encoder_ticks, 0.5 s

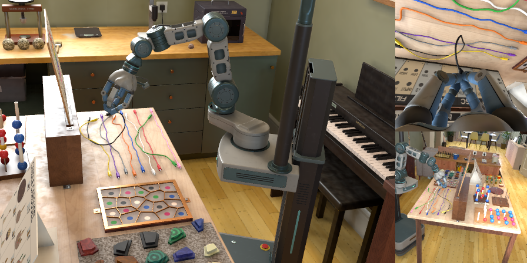R joints 35 -52 5 109 -14 38 -56, 603 98 162, 37 31 -88, 3 94 35, 0, tips 0 -9 157, 14 0 160, 0 8 157, -11 0 158. Torso joints 553. Base. Camera 37 1670 925, 12 -88 -45, -98 -17 7
2451,1456,2100,3292,1883,2485,1410,0,0,-9,157,14,0,160,0,8,157,-11,0,158,553,0,0,2048

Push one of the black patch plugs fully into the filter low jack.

2487,1530,2251,3191,1938,2428,1433,0,0,10,145,-18,0,137,0,-18,138,18,0,138,554,0,0,2048
